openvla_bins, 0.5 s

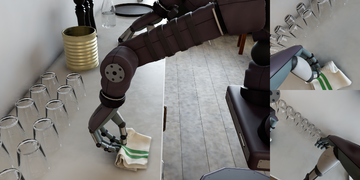R 28 -120 908, 0 86 52, -99 -6 10, 114, tips 15 -24 137, 21 109 141, 4 109 141, -13 110 136, -28 111 118. L -45 149 757, 40 81 43, 91 -29 -29, 0, tips 14 -31 140, 22 -45 141, 4 -45 141, -13 -42 136, -28 -45 121. Camera 554, 0 -86 -52

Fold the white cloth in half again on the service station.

128 128 128 128 128 128 255 128 128 128 128 128 128 128 128 128 128 128 128 128 128 128 126 128 128 129 127 130 0 128 129 128 128 127 129 128 127 128 128 127 128 128 127 128
